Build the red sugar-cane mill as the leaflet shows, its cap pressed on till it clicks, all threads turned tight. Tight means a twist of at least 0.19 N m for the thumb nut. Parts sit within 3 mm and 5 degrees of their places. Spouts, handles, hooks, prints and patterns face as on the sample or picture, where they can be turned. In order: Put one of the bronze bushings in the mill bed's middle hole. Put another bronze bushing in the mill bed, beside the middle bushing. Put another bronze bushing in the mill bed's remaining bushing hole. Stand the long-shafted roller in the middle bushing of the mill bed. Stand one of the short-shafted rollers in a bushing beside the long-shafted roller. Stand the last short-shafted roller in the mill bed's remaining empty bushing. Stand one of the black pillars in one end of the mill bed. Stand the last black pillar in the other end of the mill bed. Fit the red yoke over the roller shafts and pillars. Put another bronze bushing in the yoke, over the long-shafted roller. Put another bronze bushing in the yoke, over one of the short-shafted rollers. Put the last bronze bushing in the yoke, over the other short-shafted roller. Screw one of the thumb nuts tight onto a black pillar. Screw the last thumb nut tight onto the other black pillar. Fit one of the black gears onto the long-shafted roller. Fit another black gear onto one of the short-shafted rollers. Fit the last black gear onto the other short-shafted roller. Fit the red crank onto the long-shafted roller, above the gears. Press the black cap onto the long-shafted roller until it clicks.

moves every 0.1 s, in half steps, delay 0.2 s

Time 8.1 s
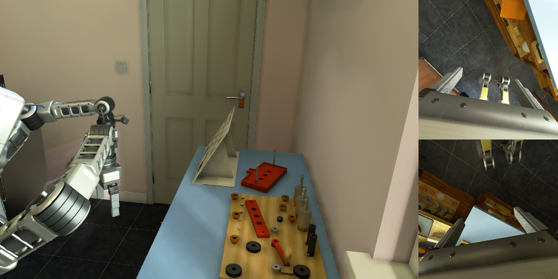C520 R430634471500600500441500581110e431593400 L405639562500600500559500419110e334596562

hold
R500496500 L500496500
R500486500e500486500 L500486500e500486500
R500474500e500472500 L500474500e500472500
R500464500e500462500 L500462500e500462500
R500454500e499458501 L500454500e501458499
R500450500e499456501 L500450500e501456499
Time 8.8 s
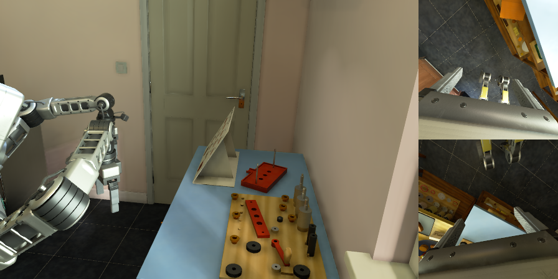C520 R430629471500600500441500581110e431587400 L405633562500600500559500419110e334591562

R500452500e500458500 L500452500e501458499
R500458500e500460500 L500458500e500458500
R500460500e500460500 L500460500e500460500
R500460500e500460500 L500460500e500460500
R500460500e500460500 L500460500e500460500
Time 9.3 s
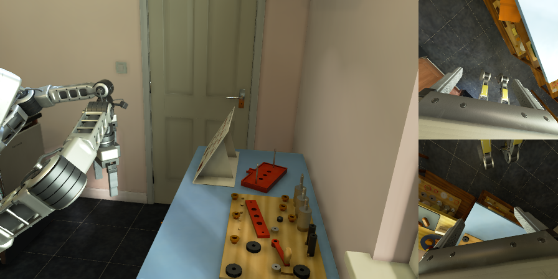C520 R430616471500600500441500581110e430576400 L405620562500600500559500419110e334579561

R500462500e500460500 L500462500e500460500
R500462500e500460500 L500462500e500460500
R500460500e500460500 L500460500e500460500
R500462500e500460500 L500462500e500460500
R500462500e500460500 L500462500e500460500
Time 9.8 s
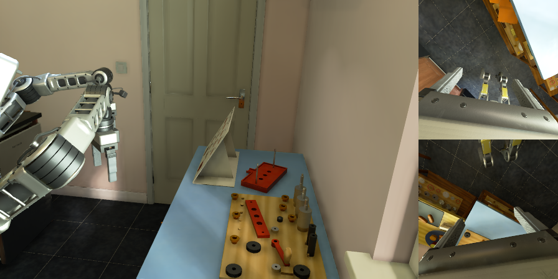C520 R430605471500600500441500581110e430564400 L405609562500600500559500419110e334568561

R500464500e501462499 L500462500e499462501
R500470500e501464499 L500470500e499464504
R500482500e503474497 L500482500e499474504
L500494500
hold
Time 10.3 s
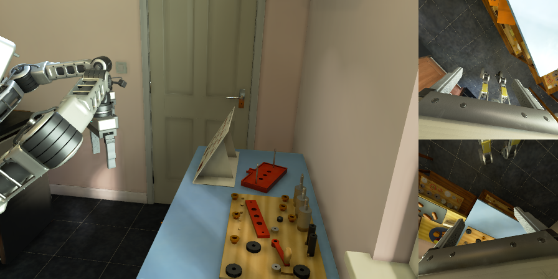C520 R430597471500600500441500581110e431555400 L405601562500600500559500419110e334559562

hold
hold
hold
R500498500500546500460
R500500500500592500460e481480497
R500500500500608500460
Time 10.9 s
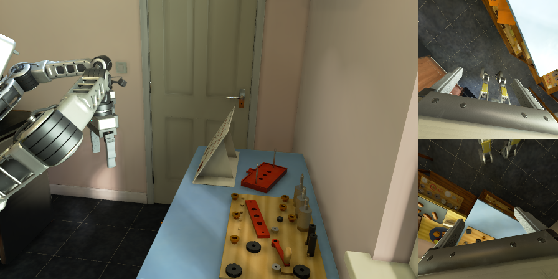C520 R430597471500600500445500583110e430554400 L405601562500600500559500419110e334559562

R500498500500608500472e479474497
R500498500500608500500e486482498
R500500500500608500500
R500500500500610500500e499500499
R500498500500610500500
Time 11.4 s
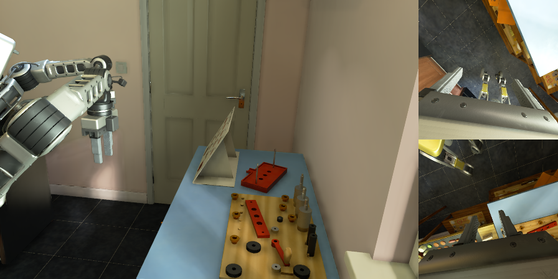C520 R430596471500600500541500591046e425549399 L405601562500600500559500419110e334559562

R500500500500608500500e500500500
R500500500500608500500e503504500
R500500500500610500500e503504500
R500500500500610500500e501502499
R500500500500608500500e501502499
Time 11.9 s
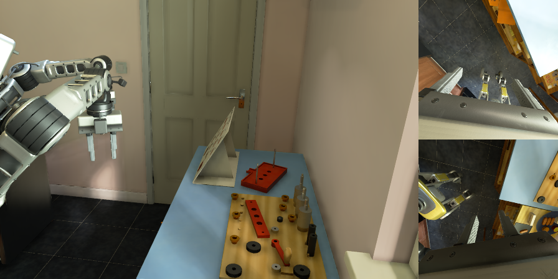C520 R430597471500600500599500511046e426549399 L405601562500600500559500419110e334559562

R500500500500608500500
R500500500500608500500e500500500
R500500500500610500500
R500500500500610500500e500500500
R500498500500608500500e507506501
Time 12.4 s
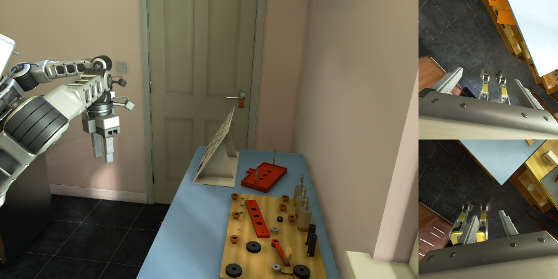C520 R430597471500600500561500420046e425549399 L405601562500600500559500419110e334559562

R500500500500608500500e504504501
R500500500500602500500e501500501
R500500500500564500500
R500500500500522500500
hold
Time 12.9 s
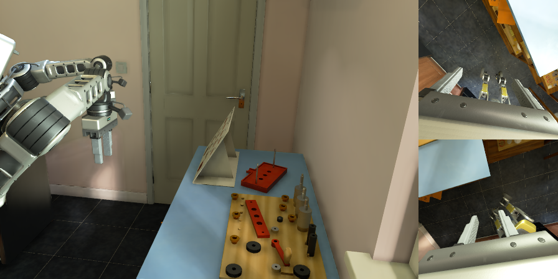C520 R430596471500600501469501405046e426549399 L405601562500600500559500419110e334558562

hold
B502500502
B506500510
B513500520
L500502503 B520501531
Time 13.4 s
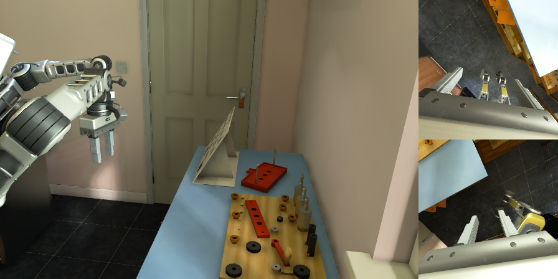C520 R430596472500600501466501406046e427549401 L404600563500600500560500420110e333558562

B527501540
B532501549
R500500503 L500500503 B537502557
B542503564
B546503570
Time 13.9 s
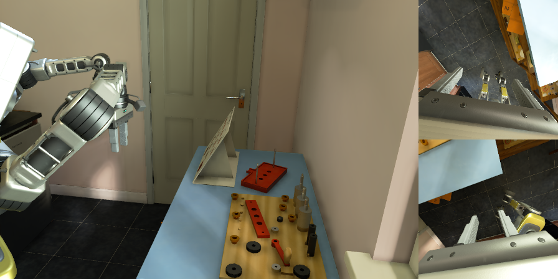C520 R437596498500600501482501402046e446549427 L396601584500600500572500431110e327559572

L500502503 B548503574
B550503577
R498500501 L497500499 B551504578
B550504578
B549504577
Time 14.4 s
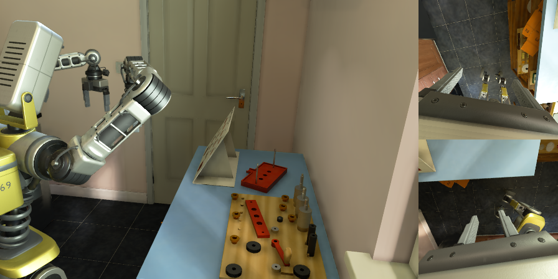C520 R439596546500600501511501401046e468549480 L376601616500600500589500454110e312559584

B548503574
B545503569
B541503564
B537502557
L500498498 B532501549
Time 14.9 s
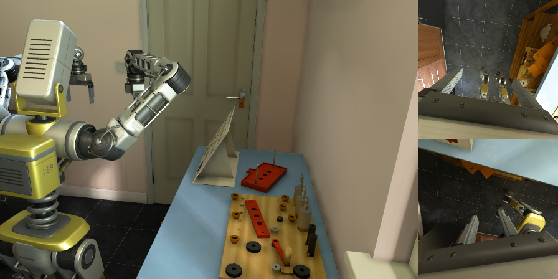C520 R428597590500600500537500407046e473549534 L348601641500600500598500480110e295559592

R502500498 B526501540
B519501530
L500500498 B512500520
R502498496 L502498498 B506500509
L504498498
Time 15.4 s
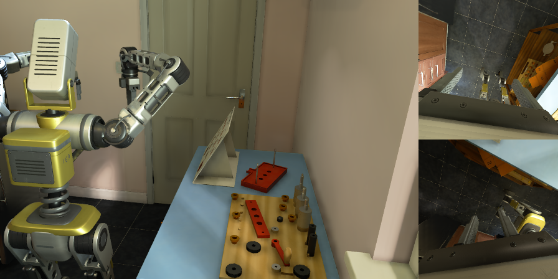C520 R418597611500600500550500413046e471549562 L331601650500600500600500494110e286559594

hold
hold
hold
hold
hold
hold
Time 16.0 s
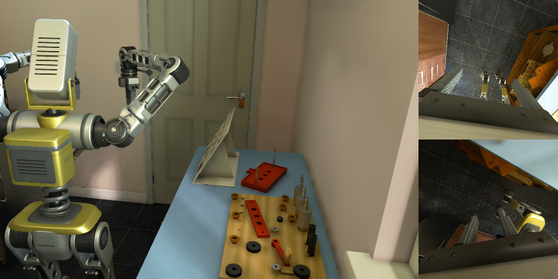C520 R418596611500600501550501414046e471549562 L331601650500600500600500494110e286559594

B504500497
B512500490
B523500481
B534499472
R502502504 B544498464
L504502504 B551498458
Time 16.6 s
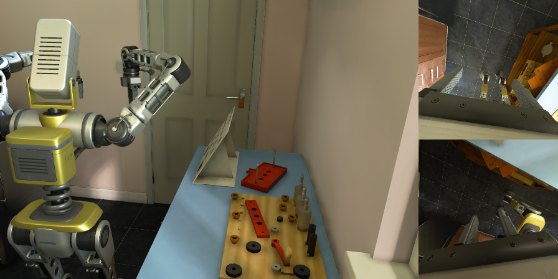C520 R422596615500600501547501412046e473549566 L337600657500600500600500490110e291559608

B557498452
B562497448
B565497446
B566497446
R502500500 B565497447
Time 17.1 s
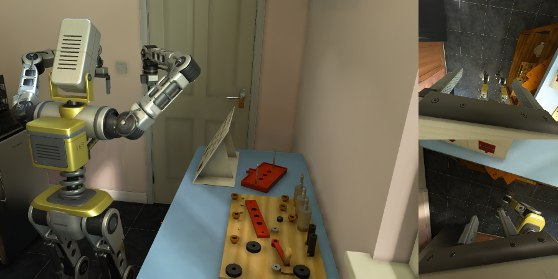C520 R442596635500600501530501405046e484549577 L366601692500600500596500473110e313559653

B562497449
B556497453
B550497458
L499498496 B542498465
B533499472
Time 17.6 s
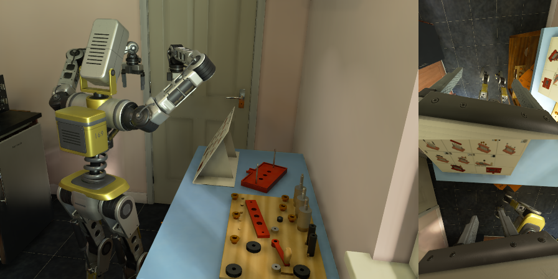C520 R468597652500600501511501401046e498549587 L404601723500600500589500455110e344559693

B523500481
L496498497 B512500490
L495498498
R496498497
R497500499
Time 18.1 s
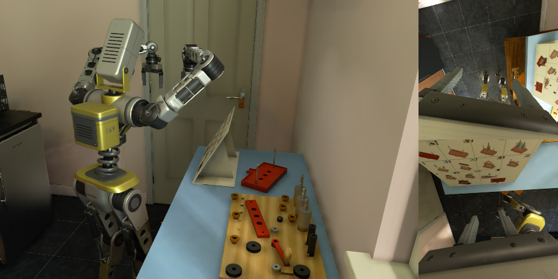C520 R479597658500600500504500400046e503549589 L421601733500600500585500448110e355559705

hold
hold
hold
hold
E494501
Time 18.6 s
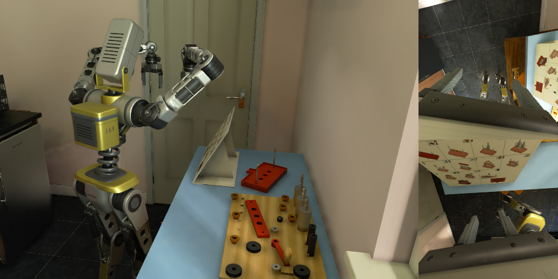C520 R479596657500600501504501400046e502549589 L420601732500600500585500448110e355559705

E475502
E446505
E414507
E385510
E363512
E350513
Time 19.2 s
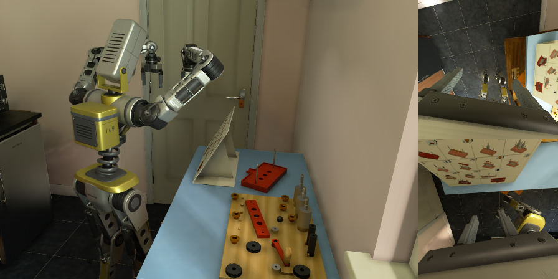C520 R479596657500600501504501400046e502549589 L420601732500600500585500448110e355559705

E347513
E353513
E369511
E393509
E424507
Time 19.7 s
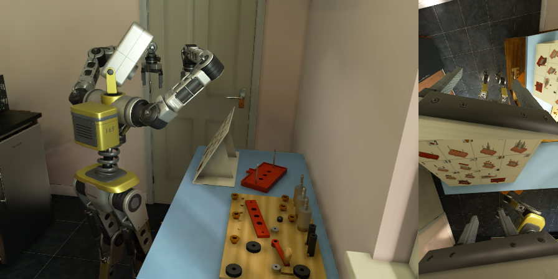C520 R479596657500600501504501400046e502549589 L420601732500600500585500448110e355559705

hold
hold
hold
hold
hold
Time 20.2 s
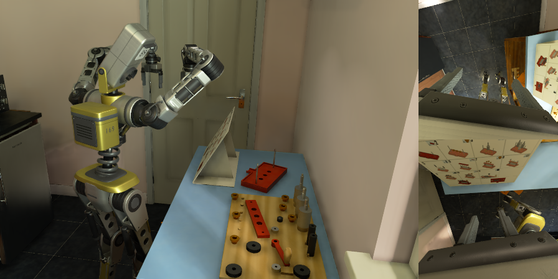C520 R479596657500600501504501400046e502549589 L420601732500600500585500448110e355559705

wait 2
R520498484
R544500465499500498500
R565510449500500494500e531540448
R577522441500500492500e540556441
R581530438500500492500
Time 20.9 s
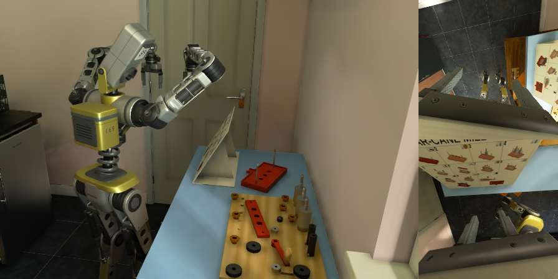C520 R485597652501600501504501400046e507554582 L420601732500600500585500448110e355559705

R581534438500500494500
R581534438500500494500
R581534438498500492500
R581534438498500492500
R581532438500500492500
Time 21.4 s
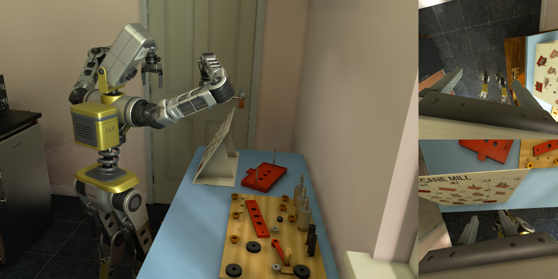C520 R507605636508600501504501400046e514572565 L420601732500600500585500448110e355559705

R581532440500500492500
R581534440500500492500
R581534438500500492500
R581534438498502492500
R579536441498502494500
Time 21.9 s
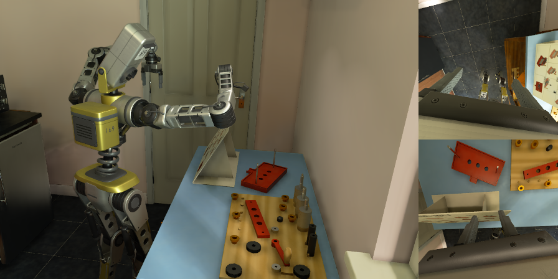C520 R529615619514599501504501400046e514593552 L420601732500600500585500448110e355559705

R579542441500500494500
R576552444500500492500
R571560447500500492500e480536472
R565566451500500494500
R562572454500500494500
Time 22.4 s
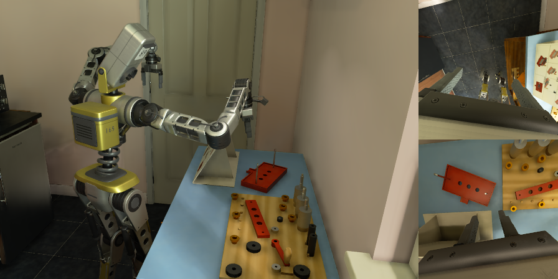C520 R550627603520598501503500400046e510607544 L420601732500600500585500448110e355559705

R559576457500500494500
R557578457498500494500
R557578459498500494500
R557578459500500494500
R557580457500500494500
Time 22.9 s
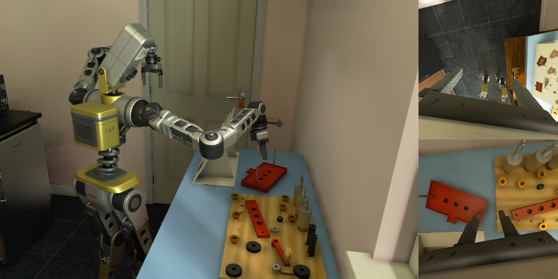C520 R567648590524597500503500400046e505612538 L420601732500600500585500448110e355559705

R555580458500500494500
R555578460500500494500e510480508
R554574462501500496500e519468518
R545560469501500496500e520466519
R533544478501500496500e518478522
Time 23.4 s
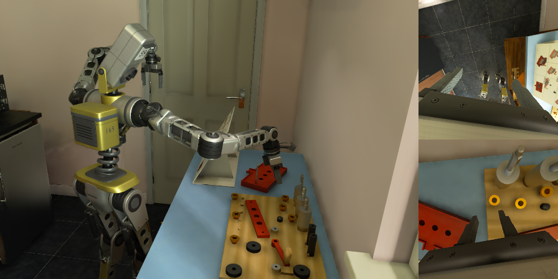C520 R582670578529596500503499400046e507608540 L420601732500600500585500448110e355558705

R518522491e509486512
R508504500501500498500
hold
hold
R501510504
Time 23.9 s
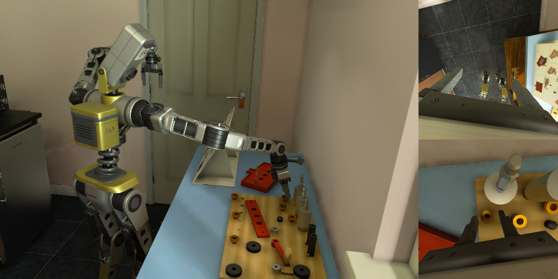C520 R588678574531595501503500400046e509604543 L420601732500600500585500448110e355559705

R502520508
R502522506
R501518502502502499500
R500512500
hold
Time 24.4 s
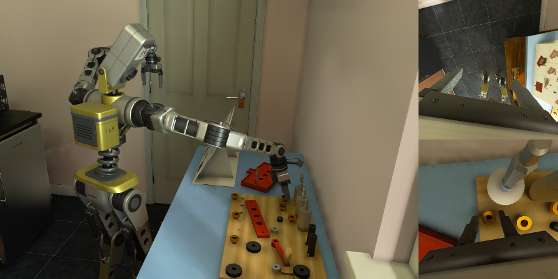C520 R588681575531595501503500400046e511603545 L420601732500600500585500448110e355559705

hold
R500500500500500500460
R500500500500500500460
R500500500500500500460
R500500500500500500490
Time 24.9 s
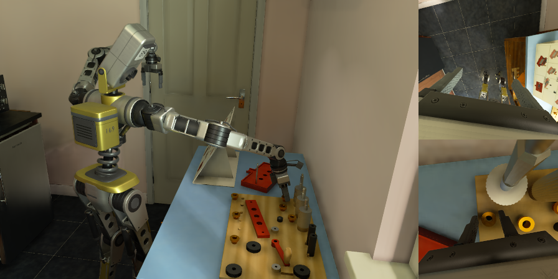C520 R588682575531595501502501400031e511603545 L420601732500600500585500448110e355559705

R500500500500500500490
R500500500500500500490
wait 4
R496486516500494500500
R491472534500488500500
R486464556500480500500
R482464571500472500500
R481468580500474500500
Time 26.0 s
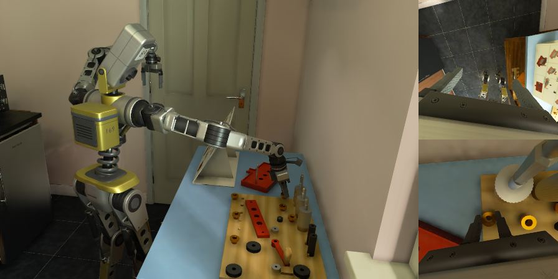C520 R587679580531595503509500400030e510603544 L420601732500600500585500448110e355559705

R481474582500478500500
R478484587500476500500
R477496591500472500500
R477506596500472500500
R478512593500474500500
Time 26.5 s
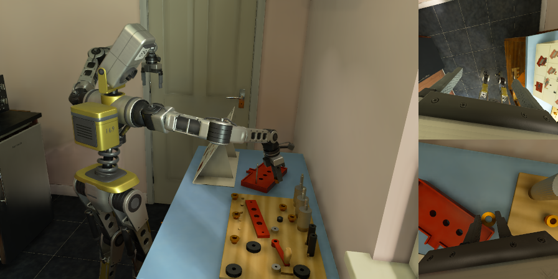C520 R581672603529595510533500406030e514600551 L420601732500600500585500448110e355559705

R478516585500474500500
R481518574502472499500
R485518560502476499500e512504536
R487514545500484500500e510506528
R492506525500492500500
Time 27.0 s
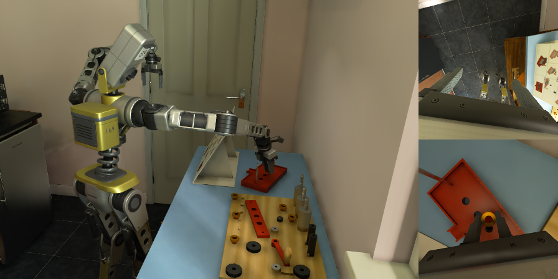C520 R575676626526595518556500417030e519598564 L420601732500600500585500448110e355559705

hold
R500500500
hold
hold
R499504498
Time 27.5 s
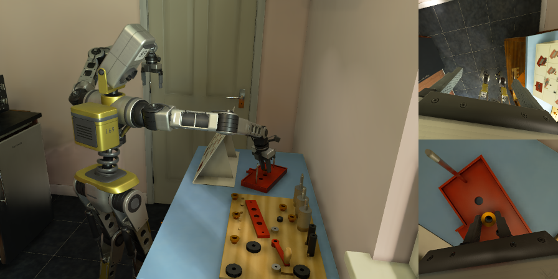C520 R574677631525595519560500420030e520599566 L420601732500600500585500448110e355559705

R501510498
R502512499
R500512500
R500510500
R499512498
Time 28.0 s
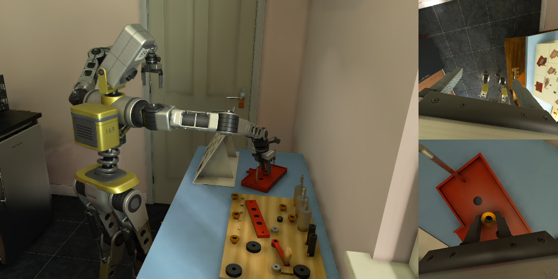C520 R574679631525595519560500420030e520599567 L420601732500600500585500448110e355559705

R500514500
R499516498
R499516498
R499520498
R499522498499500502500
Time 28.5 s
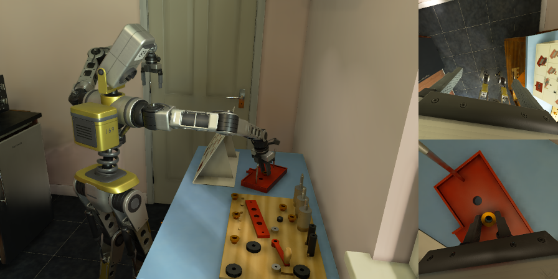C520 R574681631526595519560500420030e520600568 L420601732500600500585500448110e355559705

hold
hold
R500506500
R500502500500500500510
R500500500500500500508
hold
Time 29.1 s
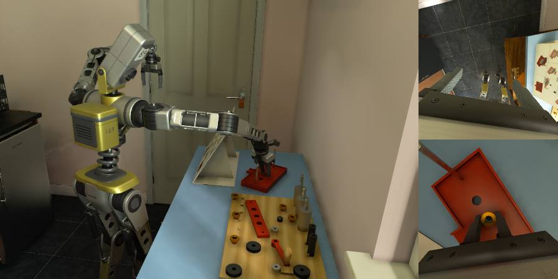C520 R574682631525595519560500420030e520600568 L420601732500600500585500448110e355559705

hold
R499496498
R497480488500506500500
R495464474499512498500
R498458455499522496500
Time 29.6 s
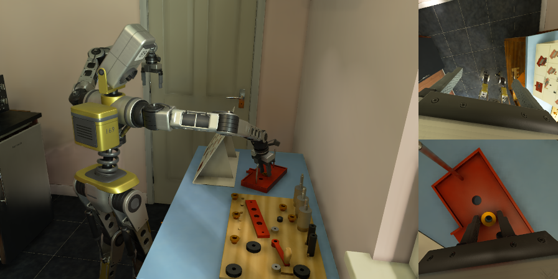C520 R574681630525595519559500419038e520600566 L420601732500600500585500448110e355559705

R504462441499530496507
R514470436499534496500
R517476435499536496500
R511478433498536494500
R500478432498534494500
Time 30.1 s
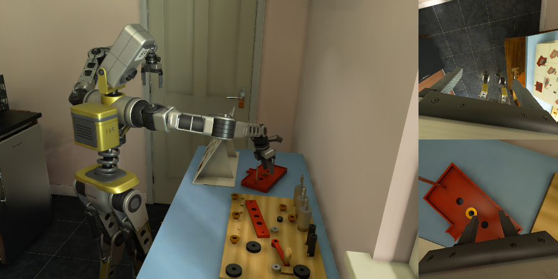C520 R576671614533594510534498406045e515600553 L420601732500600500585500448110e355559705

R489478428499534496500
R478478427499536496500
R463478427498536494500
R453478426498534494500
R440478425499534496500
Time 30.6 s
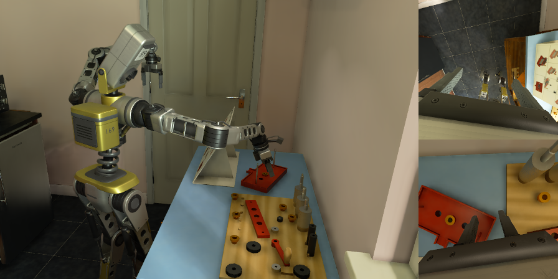C520 R571665594539592497501496400045e507604539 L420601732500600500585500448110e355559705

R432480425499534496500e441522446
R430488426499532496500e436522447
R430496426499530496500e433518452
R436506426497530497500e434514458
R448516431499530496500e439512465
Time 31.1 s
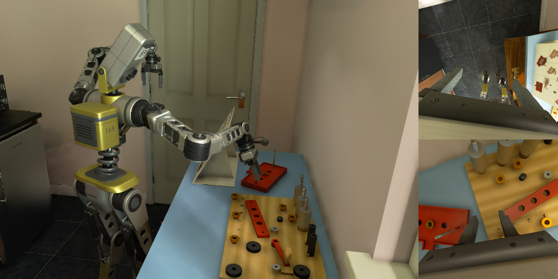C520 R553660574541590484470497405045e489609524 L420601732500600500585500448110e355559705

R457524433499532498500e447510473
R462528436499534496500e453510480
R465532433499534496500e451508480
R464536431499534496500e454502484
R464540431499536496500e465480485
